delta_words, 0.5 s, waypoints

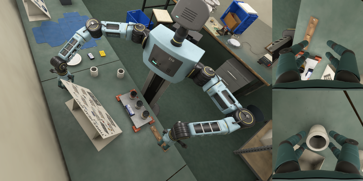R -335 888 543, 0 100 -1, 24 1 97, 58, tips 19 -37 131, 19 37 131, -19 37 131, -19 -37 131. L 328 792 157, 0 100 0, -60 0 -80, 46, tips 19 31 131, 19 -31 131, -19 -32 131, -19 31 131. Base. Camera 944, 17 84 52, 98 -19 0

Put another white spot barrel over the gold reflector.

R down 1 tipaway 0 close 14t500503500i500496500m500495500r500504500 L right 0 open 1t501500500i500500500m500500500r500500500 B500500500
